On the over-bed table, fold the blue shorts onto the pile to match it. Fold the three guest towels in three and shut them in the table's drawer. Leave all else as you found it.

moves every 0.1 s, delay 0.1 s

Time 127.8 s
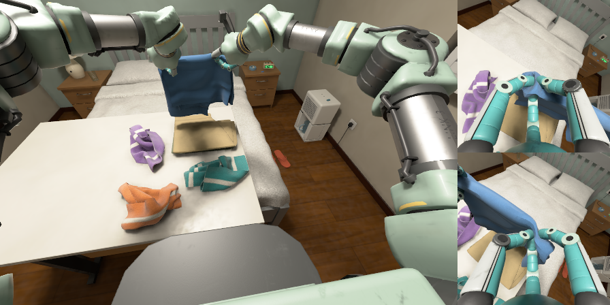C548 R494555416448552568585523548002t500493645i511510645m494500643e578526327 L446555408463555575538436566006t500513644i507499645m490492643e425514306 E492548

R494507528512500502500 L493508528512500502500
R494508528512500502500 L494509528512500502500
R495509528512500502500 L494510528512500502500e516530512
R495511527512500502500 L495511528512500502500m525516480e522528512
R496512527512501502500 L496512528512500502500
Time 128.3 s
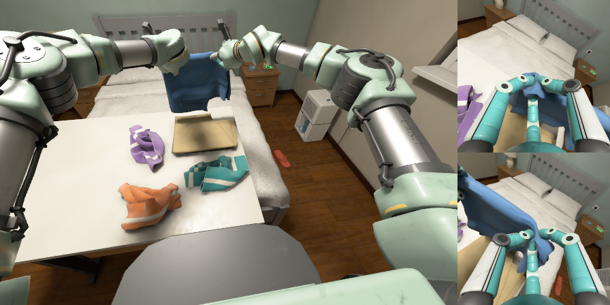C548 R491559430446538575584517552002t500493645i511510645m494500643e570536331 L443559422461541583540427555006t500513644i507499645m490492643e430524311 E492548

R496512527512501502500 L496512528512500502500
R496512526511500502500 L496512526511500501500
R496509521510500501500 L497511522510500501500e533537509
R498508515508501501500 L497508516508500501500e531532506
R500504506 L499503507e524520504
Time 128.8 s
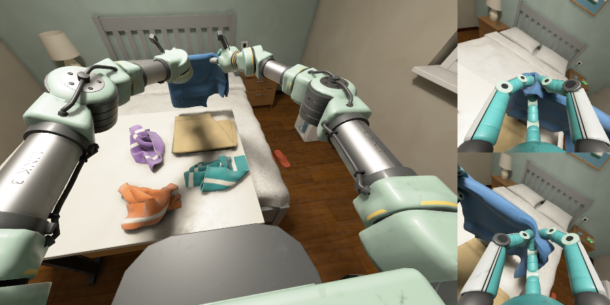C548 R489565442445525580583511554002t500493645i511510645m494500643e557547332 L441565434461526588542420543006t500513644i507499645m490492642e440537315 E492548

Le514512502
L500498496
hold
hold
hold
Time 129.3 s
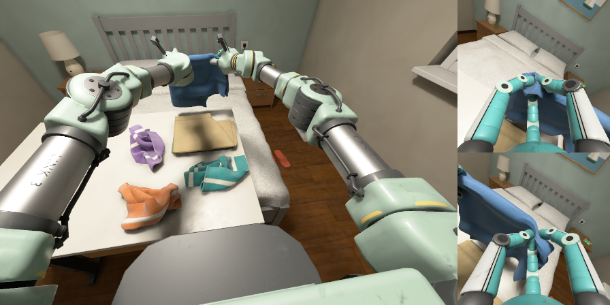C548 R489566445445522581584510554002t500493645i511510645m494500643e552551332 L441565436461524589542419540006t500513644i507499645m490492642e444540316 E492548

hold
hold
hold
hold
hold
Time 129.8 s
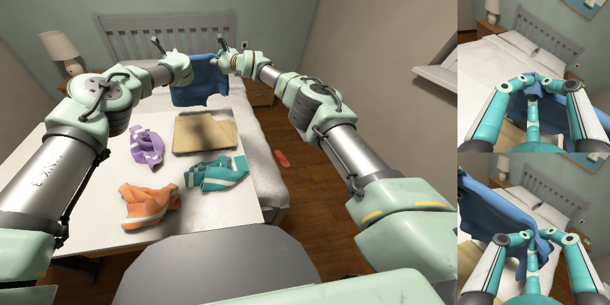C548 R489566445445522581584510554002t500493645i511510645m494500643e552551332 L441566436461524589542419541006t500513644i507499645m490492642e445540316 E492548

hold
hold
hold
hold
hold
